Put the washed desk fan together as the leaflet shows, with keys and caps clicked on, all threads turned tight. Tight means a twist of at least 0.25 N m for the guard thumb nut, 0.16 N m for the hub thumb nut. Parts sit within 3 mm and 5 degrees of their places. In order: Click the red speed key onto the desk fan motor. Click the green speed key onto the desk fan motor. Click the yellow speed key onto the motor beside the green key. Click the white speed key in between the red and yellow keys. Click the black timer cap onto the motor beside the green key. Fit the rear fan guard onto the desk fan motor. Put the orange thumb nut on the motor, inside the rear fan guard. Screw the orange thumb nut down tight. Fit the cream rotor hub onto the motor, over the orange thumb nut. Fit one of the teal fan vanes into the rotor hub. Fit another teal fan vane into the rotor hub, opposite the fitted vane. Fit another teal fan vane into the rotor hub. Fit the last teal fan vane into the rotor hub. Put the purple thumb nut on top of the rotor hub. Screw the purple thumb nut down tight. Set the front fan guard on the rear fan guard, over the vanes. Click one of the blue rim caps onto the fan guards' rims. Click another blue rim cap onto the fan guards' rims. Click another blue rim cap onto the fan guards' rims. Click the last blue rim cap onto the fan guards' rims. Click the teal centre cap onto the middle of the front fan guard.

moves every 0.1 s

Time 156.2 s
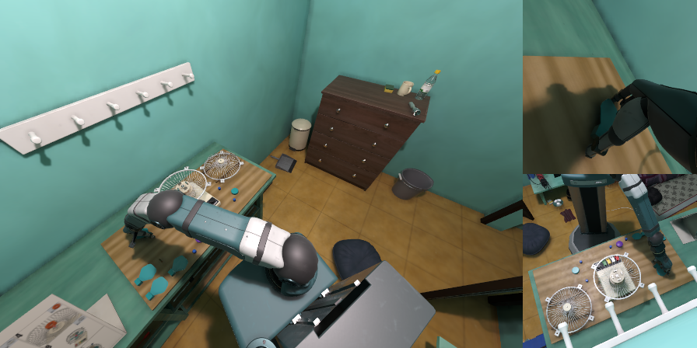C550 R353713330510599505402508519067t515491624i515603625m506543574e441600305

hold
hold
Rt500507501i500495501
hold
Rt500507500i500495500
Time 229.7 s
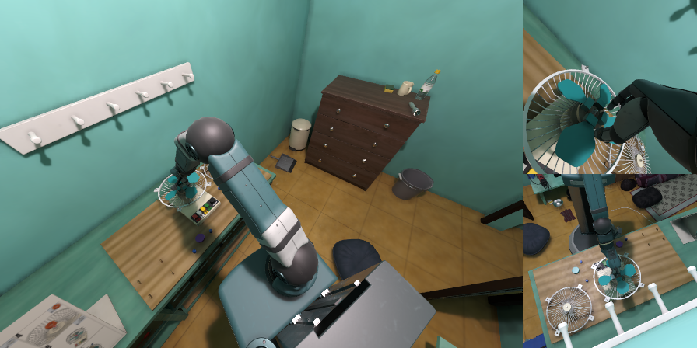C550 R405672379501600510418495558030t515516625i515578626m506544574e475556321

R527504443497498500500
R528510441497498500500
R528516442497497500500
R527520442497497500500
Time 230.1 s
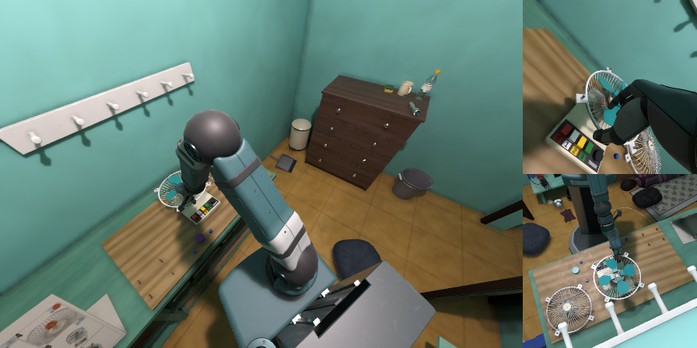C550 R417675356500600506417496555032t515514624i515580626m506544574e479548312

R525527445496497500500
R523533448496497500500
R520541454497496499500
R517546463497497500500
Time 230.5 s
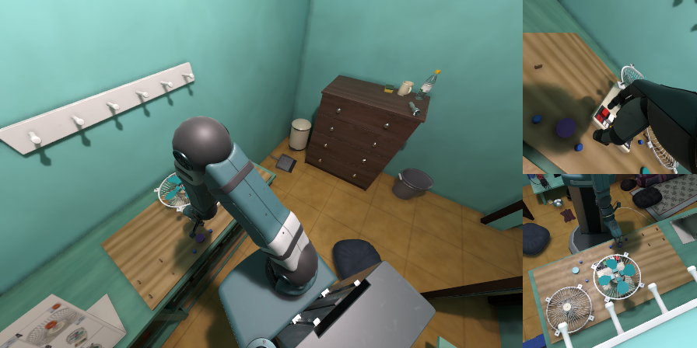C550 R427688334500600502414499551032t515514624i515580626m506544574e473551310

R511544476
R505535488
R501519495
R500507498
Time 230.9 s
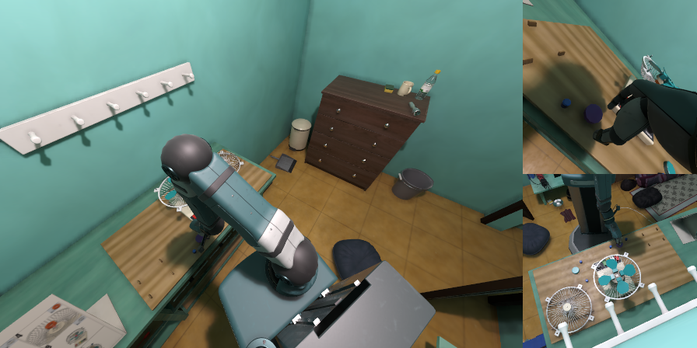C550 R430703328500600500413500550032t515514624i515580626m506544574e463562313

hold
hold
R491507496500498499500
R484515493500496499500
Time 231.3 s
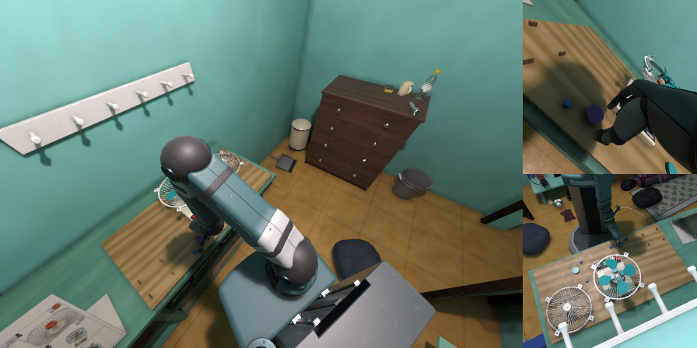C550 R429704327500600500413500549032t515514624i515580626m506544574e461564313

R487518495
R495516498500499500500
R499509499
R500503499
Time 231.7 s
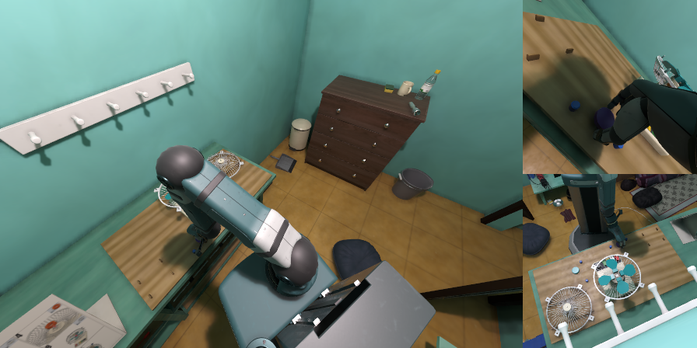C550 R426710326500600500412500547032t515514624i515580626m506544574e457570313

hold
Rt500507500i500495500
hold
Ri500495500
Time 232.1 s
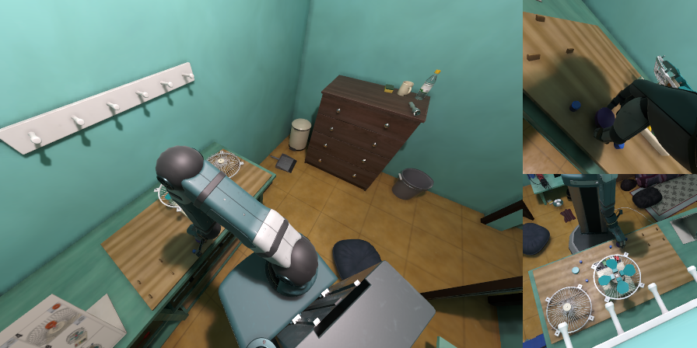C550 R426710326500600500411500547029t515517625i515577626m506544574e457570313

Rt500505500i500494500
Rt500502499i500496499
Rt500506499i501492499m500500498
Rt500510498i501489498m500500497
Rt501511498m500500497
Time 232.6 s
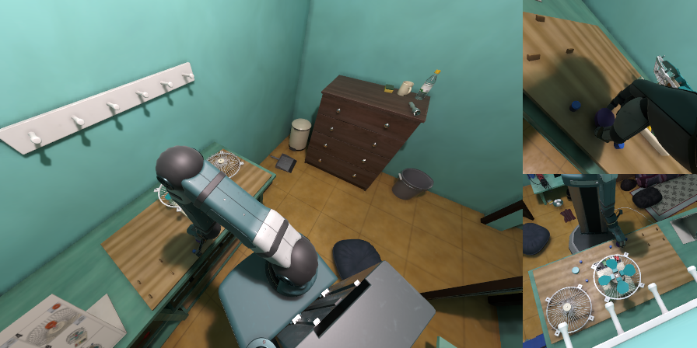C550 R426710326500600500412500547024t515520624i515574625m506544572e457570313

Rt501512498i501490498m500500497
Rm500500497
Ri501489498m500500497
Rm500500497
hold
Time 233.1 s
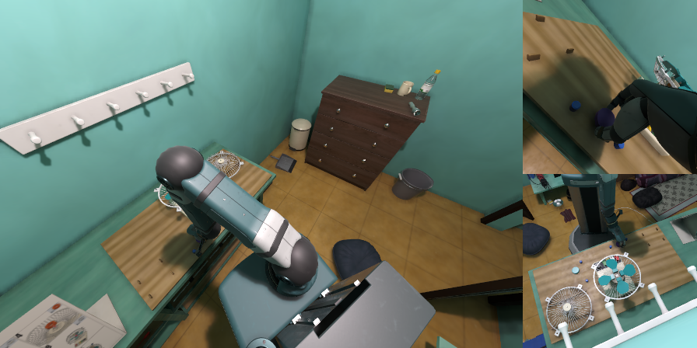C550 R426710326500600500412500547024t515520624i515574625m506544567e457570313

R500498500m500500497
R500485501
R499469503m500500497
R497454507500501500500
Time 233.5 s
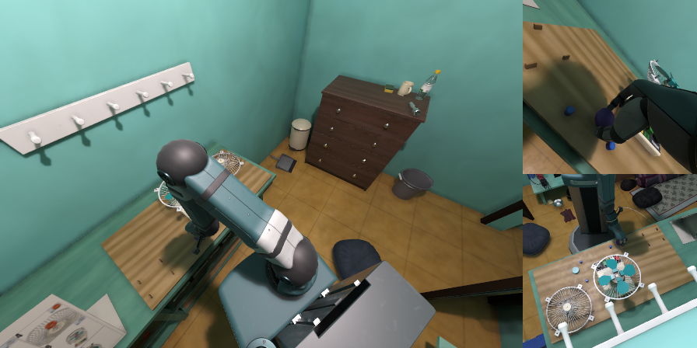C550 R425702326500600500412500547024t515520624i515574625m506544564e461564312

R494446511500502500500
R491444519500503500500m500501499
R488447527500504500500
R483453536500505500500
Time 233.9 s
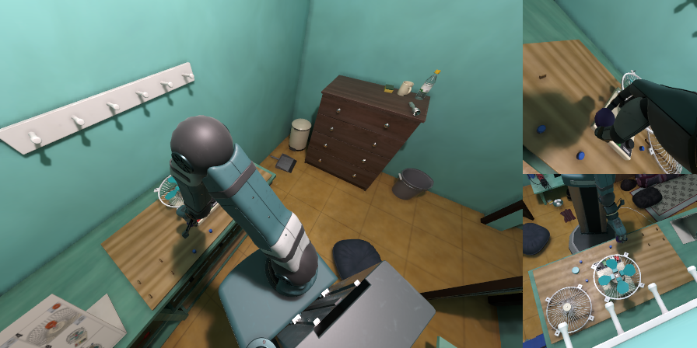C550 R422682334500600500414500550024t515520624i515574625m506544563e476547306

R479461542500506500500
R477471548500506499500
R475478553500506500500
R474487556500506500500
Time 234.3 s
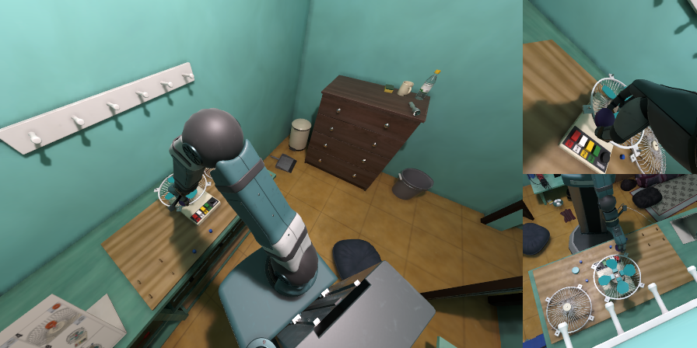C550 R412669352501600500418501558024t515520624i515574625m506545563e481545308

R474494557500506500500
R475502556500505500500
R476508552501505501500
R481512542501504501500
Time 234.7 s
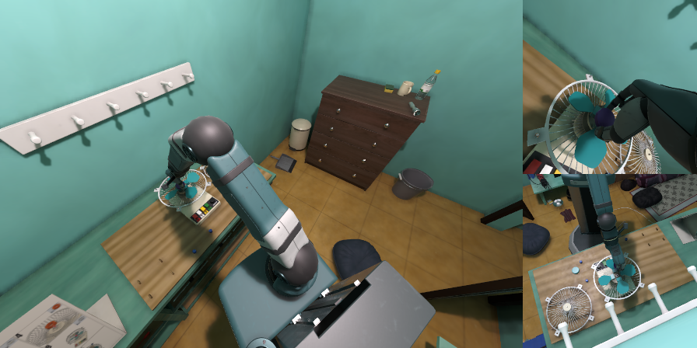C550 R399669377501600499424501565024t515520624i515574625m506545563e474555318

R487514529
R494509515
hold
hold
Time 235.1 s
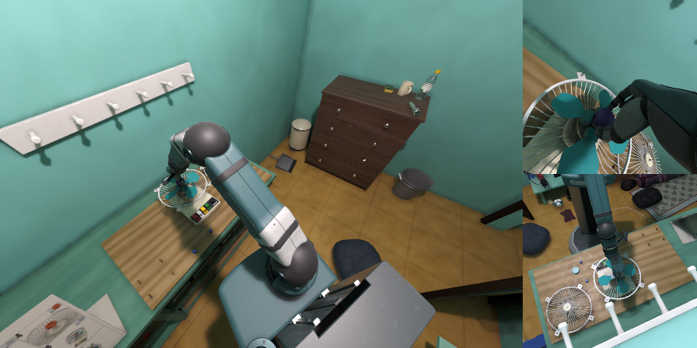C550 R397672383501600500424501565024t515520624i515574625m506545563e471561323

hold
R500504499501499500500
R499507499502497499500
R499508499
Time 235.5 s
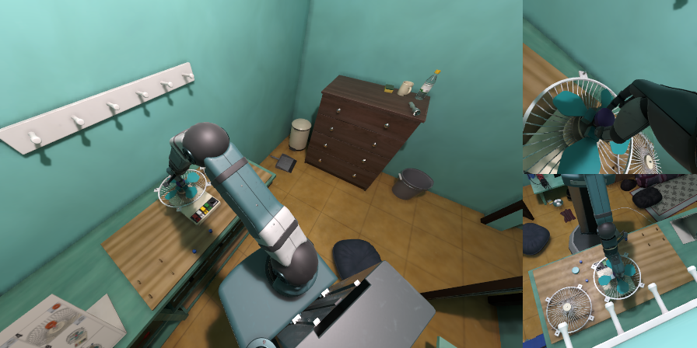C550 R397674382501600502423500563024t515520624i515574625m506545563e471562323

R499506500
R500504500
hold
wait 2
R500501500
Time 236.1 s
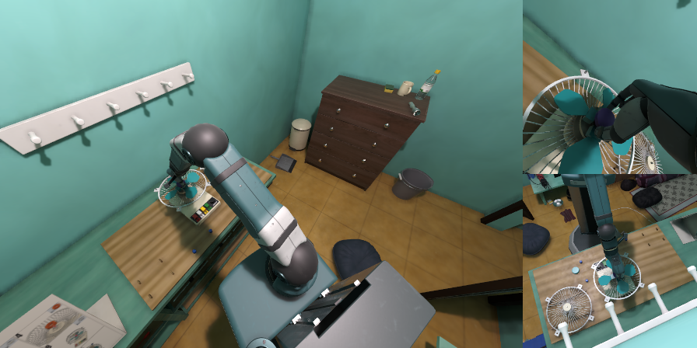C550 R397675382501600502423500563024t515520624i515574625m506545563e470563324

R500502500t501509499i501492499
Rt500503500i500497500
R500500500501500501500t500499500i500501500
R500496501507501508500t500497500i500503500
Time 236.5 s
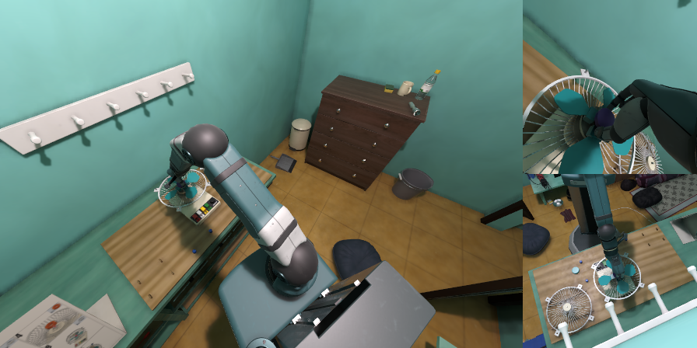C550 R397676382501600502423499563025t515519625i515575626m506545563e470563324

R499492502512502516500t500495500i500505500
R499490503514502519500t500485500i500515500m500499505
R499491503513502517500t500485499i500513500m500498507
R500496502508501511500t500488499m500498508
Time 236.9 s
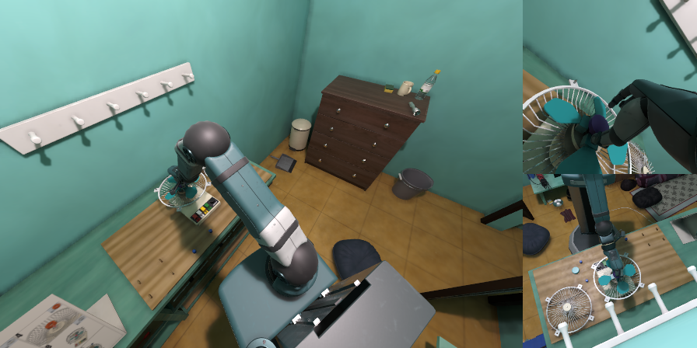C550 R395672384478595520428470562045t515505625i515587626m506543567e471561323

Rt500496500m500500506
Rt500502500m500501504
Rm500501503
R498500500t500503500
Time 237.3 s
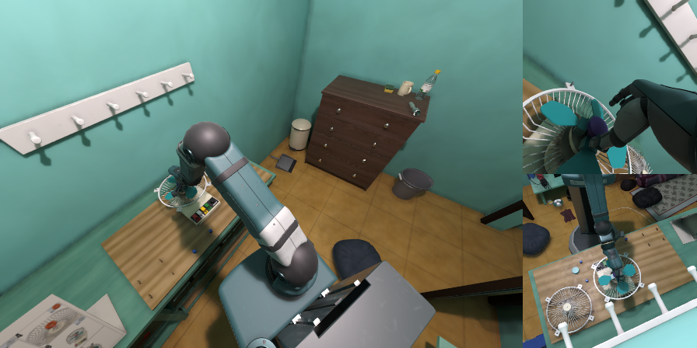C550 R395672384474594522429466562049t515503624i515589626m506543573e471561323

R490500498500498500500
R482500497500497500500
R479500499
R480501503500498500500t501505501
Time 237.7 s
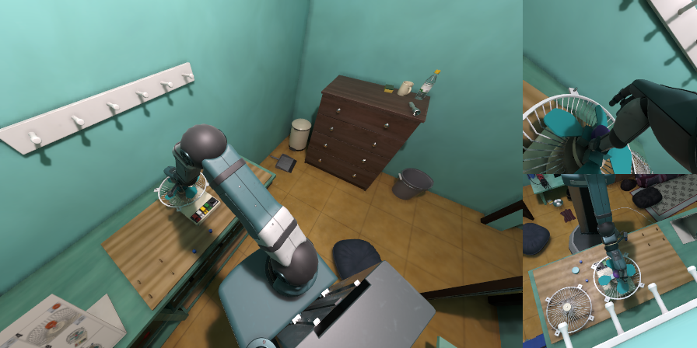C550 R390672383474594522428466560052t515499624i515589626m506544574e469563323

R483501509t500507501
R486502513t498508501
R492502517501501501500t496509501
R498501519501502501500t494507500
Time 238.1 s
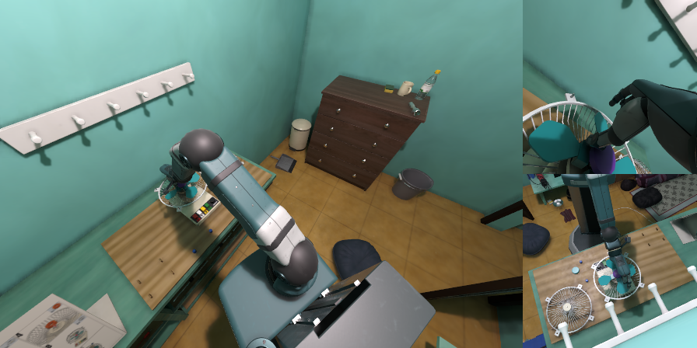C550 R384672387474594521427466560049t521503625i515589626m506544574e467567325

R505501519500503500500t491505500
R511501515500503500500t491501499
R516501510t491496499
R519500504500502499500t494494499
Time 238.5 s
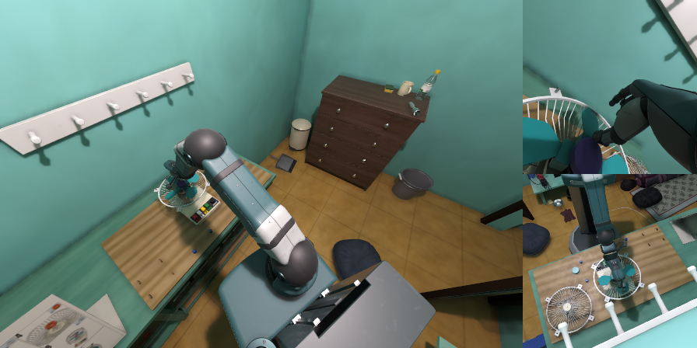C550 R386672394474594523430466563038t515513625i515589626m506544574e468568327

R519500499500502500500t496491499
R518500493500501500500t499489500
R514500487t501488500
R508500483500499500500t504488500
